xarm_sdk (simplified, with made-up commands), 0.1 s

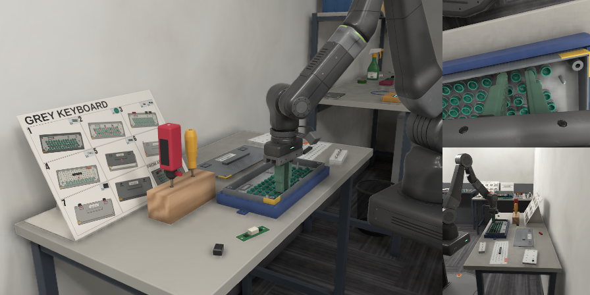R 293 329 47, 0 0 -100, -15 99 0, 20. Base. Camera -374 1085 448, 74 -61 -28, -64 -77 -2
arm.set_servo_cartesian([293.3, 328.7, 47.2, -179.9, -0.1, -171.3])
arm.set_gripper_position(153)
base.move(0.0, 0.0, 0.0)

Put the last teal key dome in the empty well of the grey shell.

arm.set_servo_cartesian([308.4, 313.2, 56.3, -179.9, -0.1, -171.3])
base.move(-0.1, 0.0, 0.0)
